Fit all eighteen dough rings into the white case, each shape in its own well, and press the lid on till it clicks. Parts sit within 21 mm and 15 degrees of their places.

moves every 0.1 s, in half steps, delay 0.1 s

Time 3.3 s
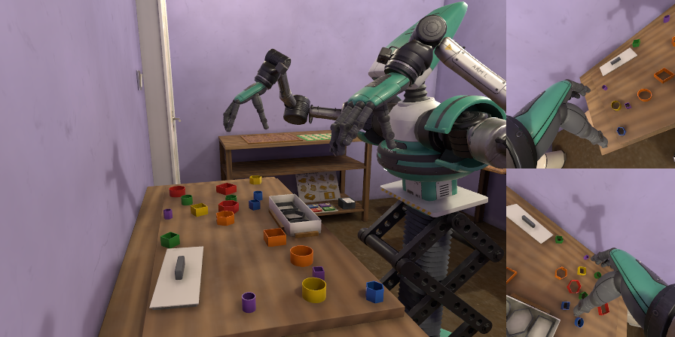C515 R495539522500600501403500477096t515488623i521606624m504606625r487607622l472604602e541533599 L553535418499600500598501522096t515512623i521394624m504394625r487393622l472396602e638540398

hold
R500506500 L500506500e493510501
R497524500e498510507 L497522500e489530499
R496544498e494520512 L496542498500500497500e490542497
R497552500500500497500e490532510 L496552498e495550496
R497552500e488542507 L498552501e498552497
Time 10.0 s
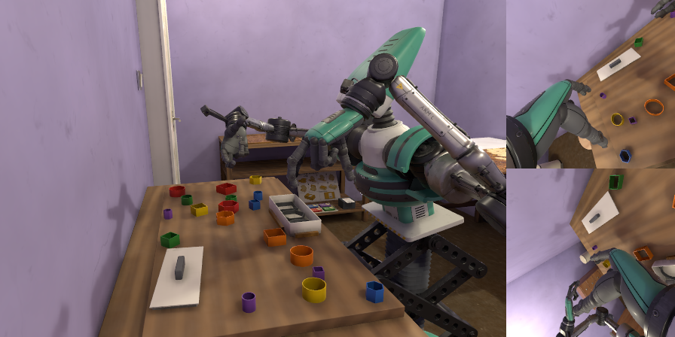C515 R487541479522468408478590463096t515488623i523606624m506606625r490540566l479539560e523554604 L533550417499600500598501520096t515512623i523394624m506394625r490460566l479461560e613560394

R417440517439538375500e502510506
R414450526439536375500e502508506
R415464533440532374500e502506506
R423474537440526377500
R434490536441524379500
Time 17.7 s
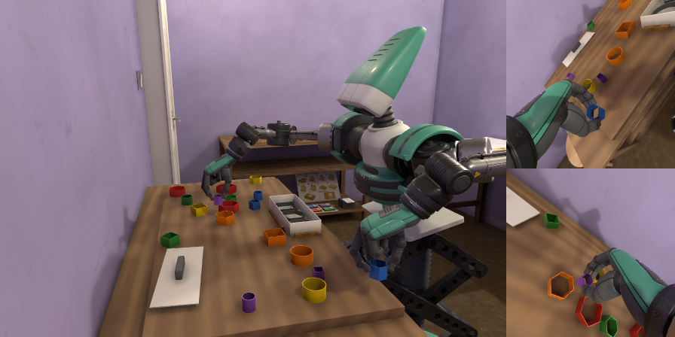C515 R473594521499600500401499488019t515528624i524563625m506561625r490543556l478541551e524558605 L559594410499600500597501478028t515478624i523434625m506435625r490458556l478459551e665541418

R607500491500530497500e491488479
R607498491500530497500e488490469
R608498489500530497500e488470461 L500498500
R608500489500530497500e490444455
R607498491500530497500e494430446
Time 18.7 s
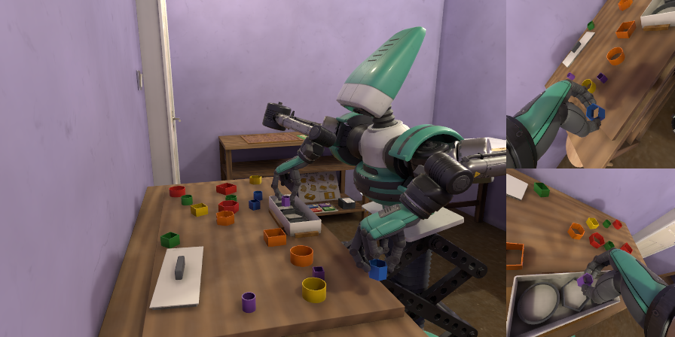C515 R527594516498600500409498540019t516528624i524563625m506561624r490543556l478542551e522534584 L559594410499600500597501478028t515478624i523434625m506435625r490458556l478459551e665541418

hold
hold
hold
hold
hold
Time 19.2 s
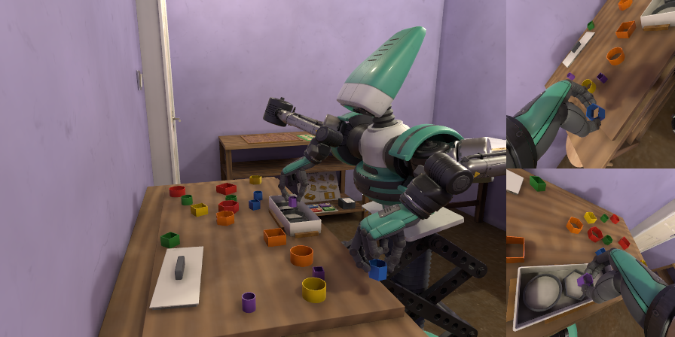C515 R530595516499600500409499542019t516528624i524563625m506561624r490543556l478542551e522533583 L559593410499600500597501478028t515478624i523434625m506435625r490458556l478459551e665541418

R501504504t501510498m500497500
R501512507501500502500e506486501
R501524504e508478494
R500534500e507480487
R500536500e506484488
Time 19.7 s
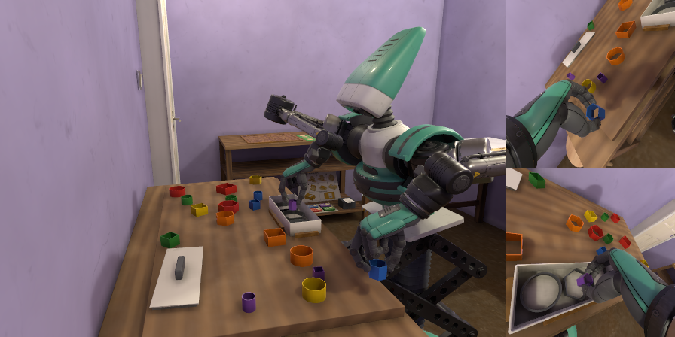C515 R530600517498600501410498543019t515528624i524563625m506561625r490543556l478542551e523530582 L559593410499600500597501478028t515478624i523434625m506435625r490458556l478459551e665541418

R500532500e509478485
R500524500e509480488
R500514500e507486489
Re504494495
R500500500
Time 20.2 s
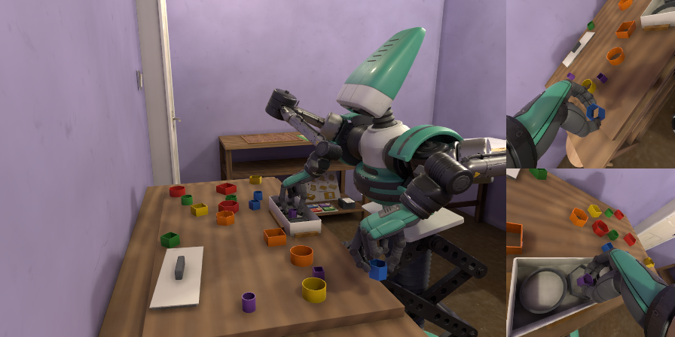C515 R530605517498600501410498543019t515528624i524563625m506561625r490543556l478542551e525526579 L559593410499600500597501478028t515478624i523434625m506435625r490458556l478459551e665541419

hold
hold
R500502500t501505499i500496499m500499499
Rt500501500i500499500m500499500
Rt500499500i500501500m500501500
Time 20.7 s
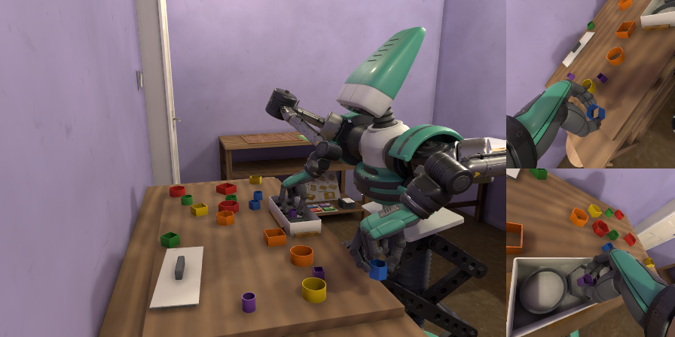C515 R530605517498600501410498543020t515528624i524563626m506562625r490543556l478542551e525526579 L559593410499600500597501478028t515478624i523434625m506435625r490458556l478459551e665541418

Rt500498500i499502500m500502500
R500496500t500498500i500502500m500503500
R500488500t500497500i500503500m500503500
R500472500t500498500i500503500m500505500r500499502l500499501
R501458502t500500499r500497503l501498505
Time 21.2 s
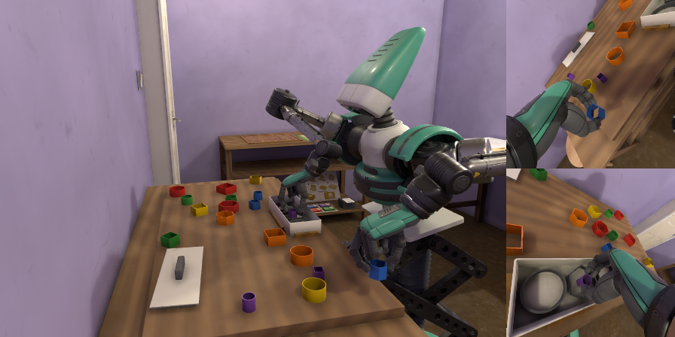C515 R530604517498600501409498543026t515525624i524567626m506565625r490543556l478542551e525525579 L559594410499600500597501478028t515478624i523434625m506435625r490458556l478459551e665541418

R501456502t500501500r500498506l500499503
R501464502r500499504l501499505
R500480500l501499504
Rr500500502
Rr500500502l500500502
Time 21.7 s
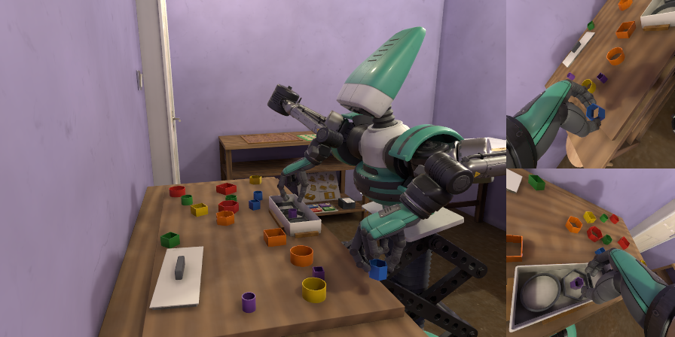C515 R530595517498600501410498543028t515525624i524568626m506568625r490540563l479539558e527522582 L559593410499600500597501478028t515478624i523434625m506435625r490458556l478459551e665541418

Rr500500502
R498498501t500498500i500503500m500502500r500500502l500500501 L498500504500502500500
R484498512500496500500t500492500i500508500m500508500r500500502 L481500525500508500500
R467500523500492500500t500487500i500513500m500513500r500500502 L462500552500516500500t500489498i500504500m499506498r500499499
R456502534500490500500t500484500i500516500m500516500e509506557 L448500573500524500500
R448502541500490500500t500483500i500516500m500516500e513506566 L442500585500528500500
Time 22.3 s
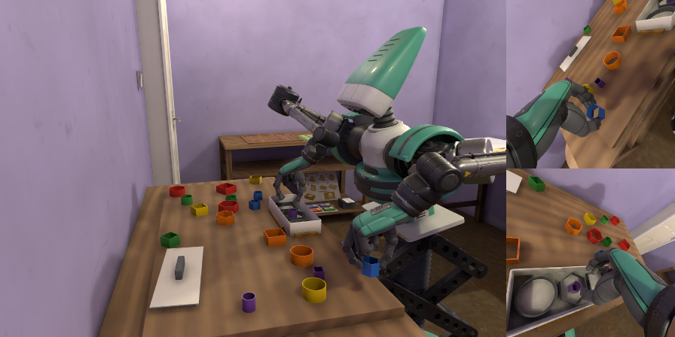C515 R526595519498600501408498540043t515518625i524576626m506576625r490540565l478539559e527523587 L555594415499600500596501472028t515477624i524434625m506435625r490458556l478459551e661541415

R445498540500490500500m500511500 L442500591500530500500
R445498540500488500500 L446500593500530500500
R446498542501488502500 L450500595500530500500
R446500542501490502500 L451500596500530500500
R447500539500490500500 L452500598500530500500
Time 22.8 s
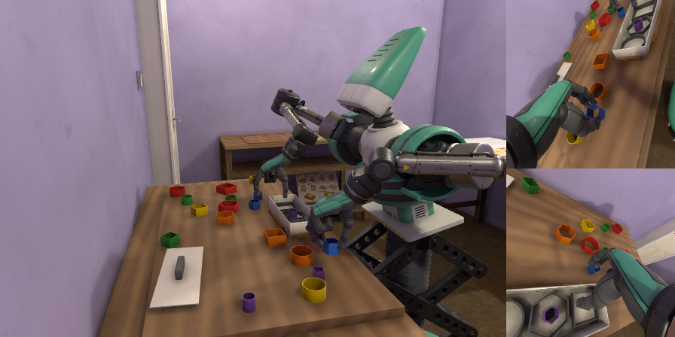C515 R511595531499600501404499529076t515501625i524592626m506592625r490540566l478539559e532528608 L540594442500600499583500444028t515477624i524434626m505435625r490457556l478459551e634549397

R445500540500490500500 L456500600500530500500
R446498542500488500500 L460500602501532502500
R446498542500488500500e526516546 L466500603503532500500e372560501
R446498542501490502500 L470500605502532499500e371550514
R448498541501490502500 L473500605500532500500
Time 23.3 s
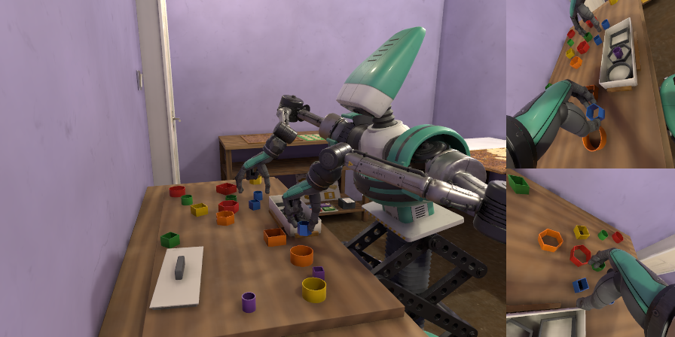C515 R498596541500600500402500520077t515501625i524592626m506592625r490540566l478539559e537533619 L530594466500600500566500425028t515477624i524434626m505435625r490457556l478459551e607563394

R448500541500490500500 L477500607500532500500
R448500541498488501500 L479498607501530502500
R451502538498490501500 L484500609501530502500
R456502534500492500500 L488498608501532502500
R464502528500492500500e511506511 L492500600500530500500e416506565
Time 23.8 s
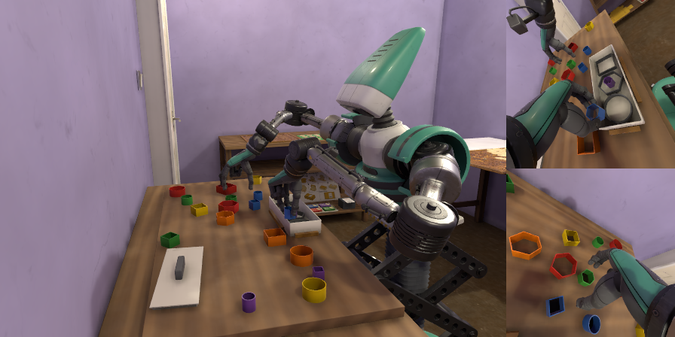C515 R484596551500600500400500510077t515501625i524592626m506592625r490540566l478539559e543539628 L524594495500600500541500409028t515477624i524434626m505435625r490457556l478459551e575573406

R475502520 L494500591502526499500e429502562
R487500510500498503500 L499500574503520500500e449502552
L502502554501516502500
L501498527
L501500507
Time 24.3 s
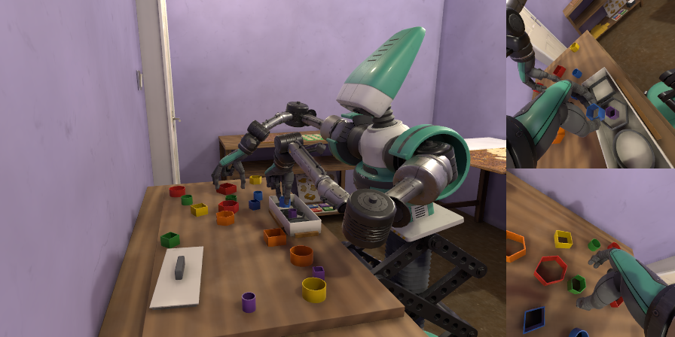C515 R478597556500600500400500506077t515501625i524592626m506592625r490540566l478539559e545540629 L523594518501600500519499402028t515477624i524434626m505435625r490457556l478459551e556574422

hold
L502500499
R500500500t500502500i500499500m500497500 L506500498502502499500
R502514499502496499500t500508500i500493500m500492500 L525502490504504499500
R503528498500494497500t500511500i500490500m500488500 L543504484506506498500
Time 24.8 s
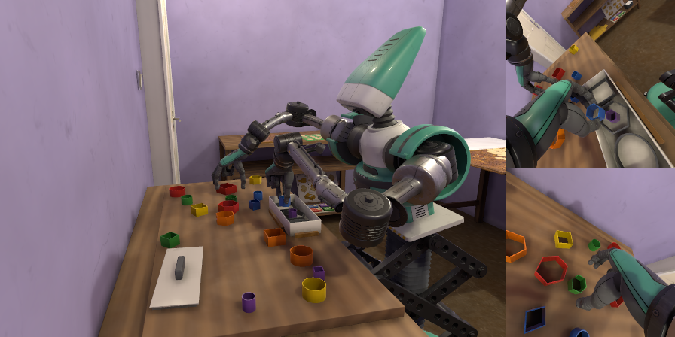C515 R478597556500600500400500506076t515501625i524592626m506592625r490540566l478539559e545540629 L523594518501600500518500402028t515477624i524434626m505435625r490457556l478459551e557574422

R503536498502496499500t500511500i500490500m500488500 L533508487
R503538498502496499500t500510500i500490500m500488500 L512514496
R500532500t500510500i500489500m500488500 L501516502
R500524503t500510500i500488500m500495500 L498516501
R500512500t500509500i500493500m500495500 L501518502500498500500i499505498
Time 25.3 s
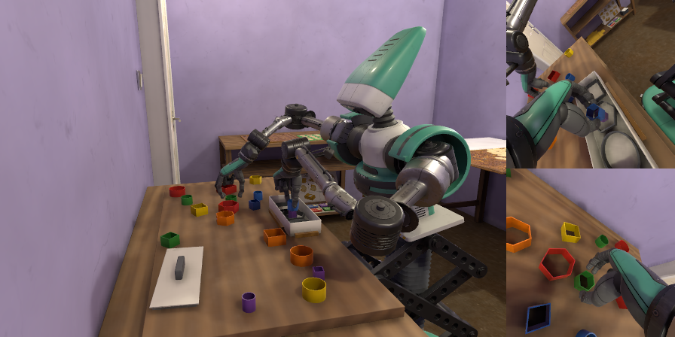C515 R478606555501600501400501502039t515519625i524574626m506571626r490540566l478539559e543543629 L529598516502600503516502401028t515477624i524434626m505435625r490457556l478459551e561577418

Rt500500499i500499499m500498499 L501520502500496500500
Rt501503499i499497499m500495499r500500499l501500499 L501520502
Rt502509498i499495499m500494498r500500497l501500497 L498522501
Rt501511498 L500518500
Rt501512498i500494499m500493498r500500497l500500497 L500512500
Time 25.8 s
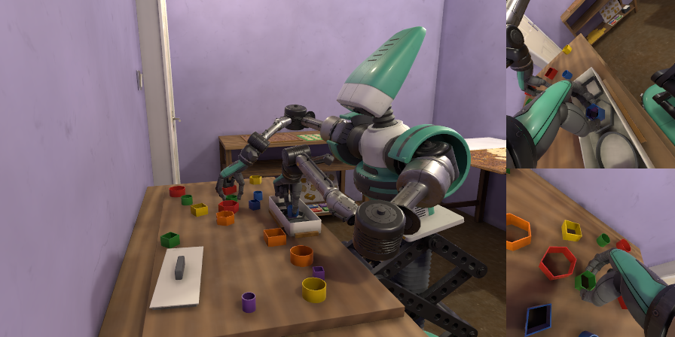C515 R478607555501600501400501502036t515519624i523570625m506570625r490540564l479539557e543543629 L529603517502600503517502402028t515477624i523434625m505435625r490457556l478459551e563580418

Rt501512498r500500497 L500506500
Rr500500497l500500498
Rr500500497l501501498
hold
R500498500r500501497l500501498 Lt500492499i500503500m500504499
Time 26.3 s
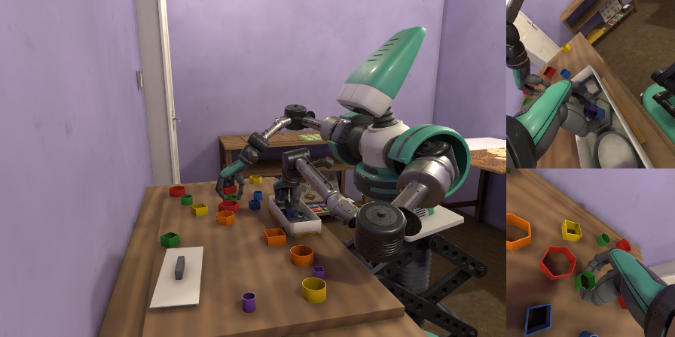C515 R478607555501600501400501502035t515520624i524570626m507569625r490540559l479540554e543543629 L529605517502600503517502402028t515477624i523434625m505435625r490457556l478459551e563580417

R500484500 Lt500497500i500501500m500501500
R500470500 L500500500t500501500i500499500m500499500
R501456502r499501499l500501499e508486504 Lt500501500
R503448500e508480501 Lt500502500i500498500m500498500
R502454499 L500496500t500502500i500498500m500498500
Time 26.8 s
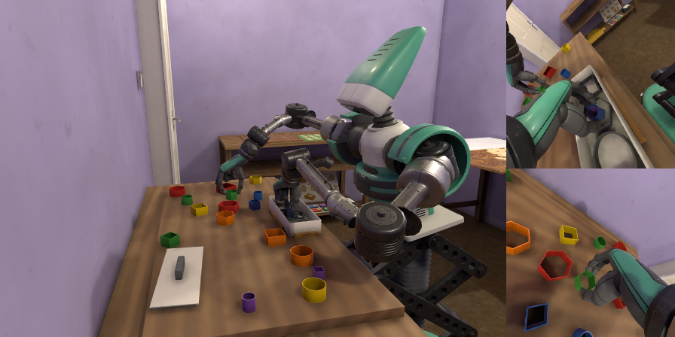C515 R478600556501600501400501502035t515520624i524570626m507569625r490541557l478541552e544542630 L529604517502600503517502402031t515479624i524433625m506433625r490457556l478459551e563580417

R500470500r500501499l500500499 L500488500
R498482501 L500468500t500499500i500497500m500496500r500501504l500500502
L501456502t500498500l500501503
L503456500i500498500r500502507l501502506
R502500499 L500462500i500499500m501499500e492474499
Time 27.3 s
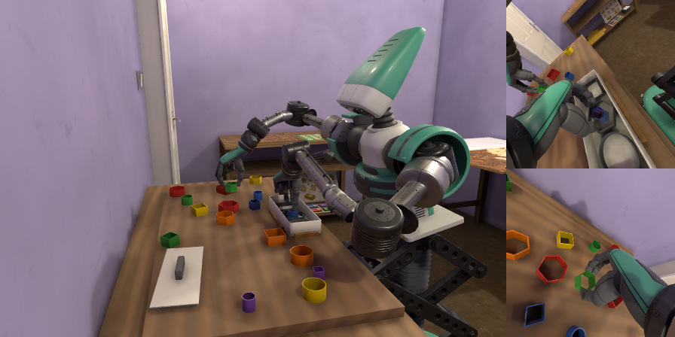C515 R478594556501600501400501502035t515520624i524570626m507569625r490542556l478542551e545540630 L529597517502600503517502402035t515479624i524429625m506428626r490459560l478460554e561577418

L500478500r500499503l500500503e494484499
Lr500500502l500500502
Lr500500502
R500498500 Lr500501502
Ll501500501
hold
R506498495500494500500 L497500487t500505500i500494500m500495500
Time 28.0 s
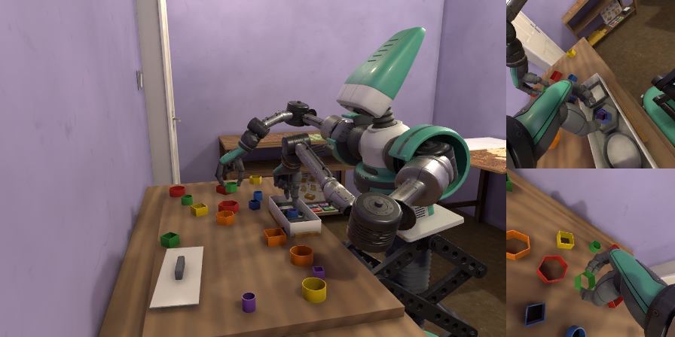C515 R479594555501600501400501502035t515520624i524570626m507569625r490542556l478542551e545539630 L529594517502600503517502402035t515479624i524429625m507428626r490460566l479461559e560575418

R515498486500484500500 L490500465t500510500i500489500m500489500
R523498477498474501500 L485500441t500513500i500487500m500487500
R529498472498468501500 L481500426500498500500
R534498471500464500500 L479500420
R534498471500462500500 L477500419498500501500
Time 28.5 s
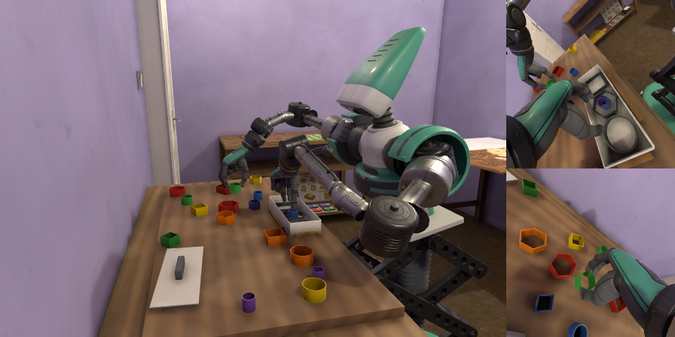C515 R484594550500600501402501481035t515520624i524570626m507569625r490542556l478542551e547541632 L525594503502600503518503402062t515492625i524415625m507415626r490460566l479461559e569575410

R532500470500462500500 L477500419
R534500469500464500500e505498504 L479502420
R534498469500464500500e504496502 L477502419
R532498470500464500500e502500503 L477500419
R532500470500462500500e500500500 L479500420
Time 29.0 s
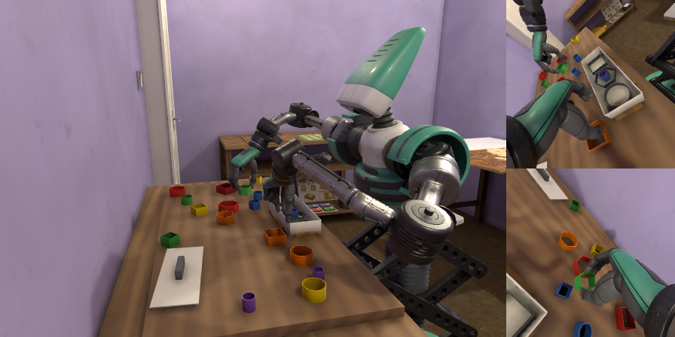C515 R493594542500600501414501449035t515520624i524570626m507569625r490542556l478542551e548542633 L519594481501600503518502402063t515493624i524414625m507414626r490460566l479461559e579574403

R532500470497462500500 L479500420
R534500469497464500500 L477502419498498501500
R534500469500464500500 L477502419
R534500469500462500500 L479500420
R532500470500462500500 L479500420e508488494
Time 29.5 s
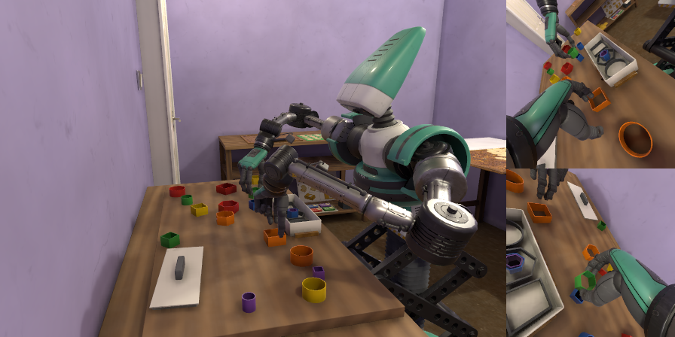C515 R501594534500600500434500425035t515520624i524570626m507569625r490542556l478542551e547542632 L513595462500600502519502402063t515493624i524414625m507414626r490460566l479461559e585573401

R532498470500464500500 L479500420
R532500470500464500500 L477502419497500500500
R534500469500464500500 L476500420
R534500469499464498500e485490484 L477500422
R532498470499462498500 L479500420
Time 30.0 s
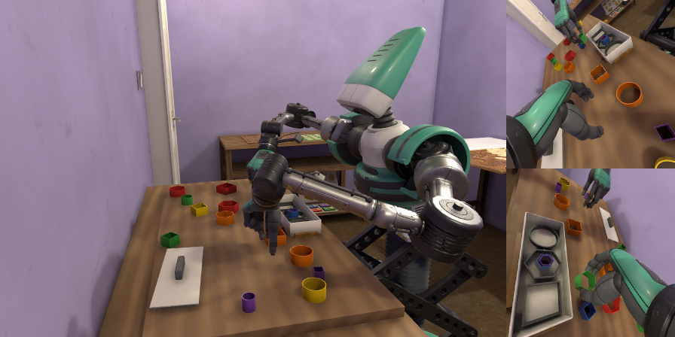C515 R511594525500600500467500405035t515520624i524570626m507569625r490542556l478542551e543541628 L506595438501600501519501402063t515493624i524414625m507414626r490460566l479461559e585571400

R532498470500462500500 L479500420498498501500
R535502470500464500500 L479502420
R534502469498464501500 L477502419
R532500470498464501500 L478500423
R529502472500466500500 L479498428
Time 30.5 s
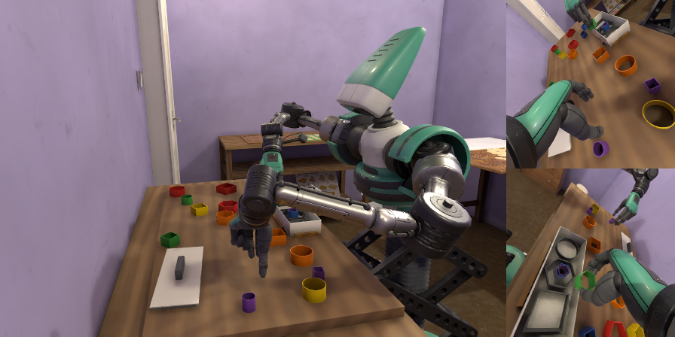C515 R519594517499600500502500400035t515520624i524570626m507569625r490542556l478542551e536541622 L500596416500600501520501402063t515493624i524414625m507414626r490460566l479461559e578569403

R526502478500472500500 L483500439
R519502482500478500500 L487500454
R514502489499486498500e490496487 L492500471
L496498488
R502498499
